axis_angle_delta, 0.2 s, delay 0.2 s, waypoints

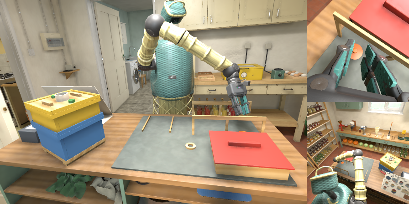R 691 339 130, 58 11 -81, 19 -98 0, 26. Base. Camera 1518 -20 497, -94 -10 -34, -8 99 -7

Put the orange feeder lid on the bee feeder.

position: 0.7 0.2 -4.8; rotation: -0.02 -0.12 -0.99 0.5
base: 0.0 0.0 0.0
